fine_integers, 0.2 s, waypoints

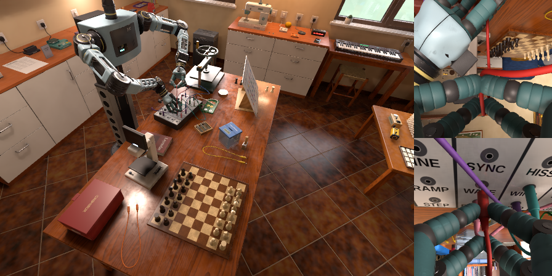R 466 -17 857, 64 8 -76, -8 100 3, 4, tips 18 -9 130, 19 11 131, -19 5 130, -19 -5 130. L 439 26 1001, 29 -82 -50, 94 33 0, 0, tips 19 4 110, 19 -7 110, -19 -6 129, -19 7 129. Base. Camera 1070 -934 1734, -27 64 -72, 90 43 5
46623,-1679,85709,-852,24397,760,400,1837,-912,13002,1857,1107,13064,-1857,511,12954,-1857,-467,12954,43941,2564,100081,12575,17784,-7327,0,1857,371,10955,1857,-678,10997,-1857,-629,12931,-1857,696,12943,0,0,0

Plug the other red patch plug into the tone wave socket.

46644,-1685,85055,-834,24424,740,0,1893,1656,11423,1857,-2772,10169,-1857,-2879,10159,-1857,2896,10169,43988,2584,99723,12571,17786,-7331,0,1857,-413,10354,1857,532,10070,-1857,-265,12787,-1857,315,12788,8,0,-1
